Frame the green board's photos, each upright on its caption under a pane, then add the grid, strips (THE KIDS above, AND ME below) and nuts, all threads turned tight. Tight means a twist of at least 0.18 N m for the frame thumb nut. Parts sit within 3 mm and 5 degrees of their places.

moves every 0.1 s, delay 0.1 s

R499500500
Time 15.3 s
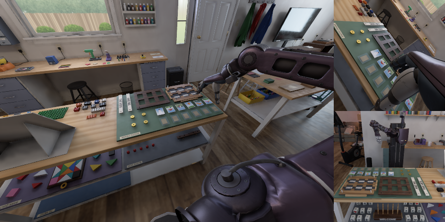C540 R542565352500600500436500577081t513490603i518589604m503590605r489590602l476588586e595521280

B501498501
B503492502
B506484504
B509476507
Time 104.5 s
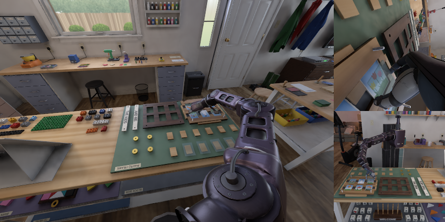C540 R545628396500588548402509484035t513505605i512571605m505536558r492534552l482534546e574563320

R499506499
R499502497
hold
R500499497496500499500
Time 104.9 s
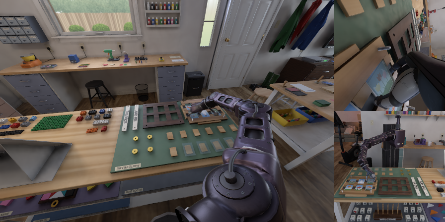C540 R545630396500588548402509484035t513505605i512571605m505536558r492534552l482534546e574564320

R499500499492500499500
R497501500493500499500
R497501500
R498500499499500502500
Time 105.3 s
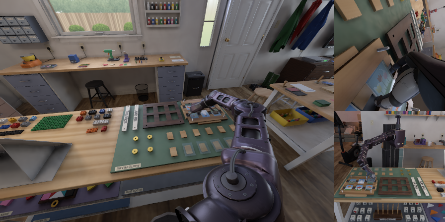C540 R545630396501591541402509483035t513505605i512571605m505536558r492534552l482534546e570565322

R499500499500500504500
R500501500500500506500
R500501500500500506500
R500501499
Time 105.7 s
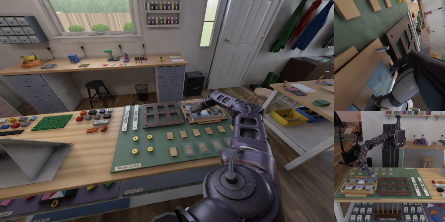C540 R545631396495591541401502483036t513505605i512571605m505536558r492534552l482534546e569567322

hold
R499499499500500500500
R499499499
hold
Rt499502500i500498500
Rt500501500i499500500
Rt500498500i500502500
Rt500496500i500504500
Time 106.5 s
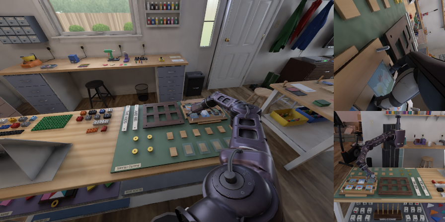C540 R545631396494591541401500483037t513504605i512571605m505536558r492534552l482534546e569568322

Rt500496500i500504500
Ri500505500m500500501r500500501l500500501
Rt500499500m500500503r500500502
Ri501502500m500500504
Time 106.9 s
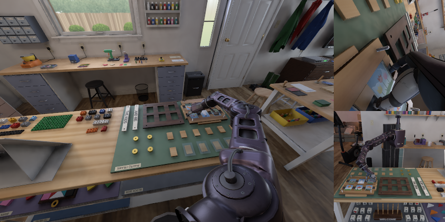C540 R545631396494591541401500483043t513500605i512577605m505536559r492534552l482534547e569568322

R500494499r500500502l500500501
R500484498r500500502l500500501
R500474498m500500501l500500501
R499470498l501500501
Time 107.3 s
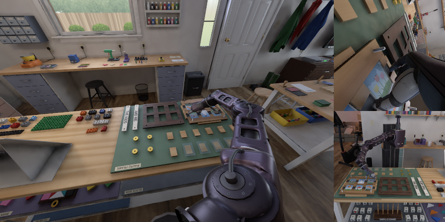C540 R545626396494591541401501483044t513501605i513577605m505536562r492534555l481534548e571565321

R499471499
R499471499
R499477499499500500500l500500501
R500487499
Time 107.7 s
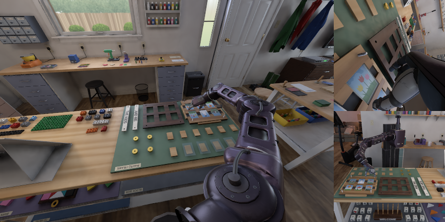C540 R545615396494591541401501483044t513501605i513577605m505536562r492534555l482534549e574560320

hold
Rl500499501
hold
B500499500
B500493500
